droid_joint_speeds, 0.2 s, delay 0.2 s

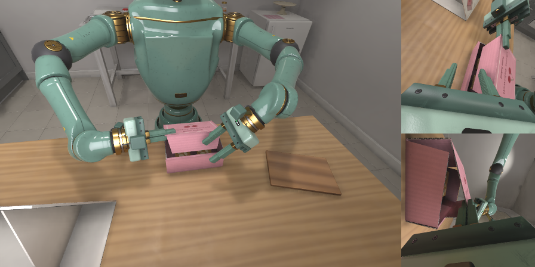R joints 104 31 -123 65 -4 84 101, 578 -76 114, -19 98 -9, -45 -1 89, 1. L joints 102 21 -93 58 -70 73 -75, 646 26 101, -1 -71 -70, -99 -12 13, 51. Torso joints 233. Base. Camera 996 -90 491, -72 17 -67, 19 98 5

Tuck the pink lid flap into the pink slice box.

[-0.15, -0.11, -0.05, -0.24, 0.04, 0.20, 0.21, 1.00, -0.06, -0.06, 0.00, -0.12, 0.00, 0.00, -0.08, 0.53, 0.000, 0.000, 0.000, 0.00]
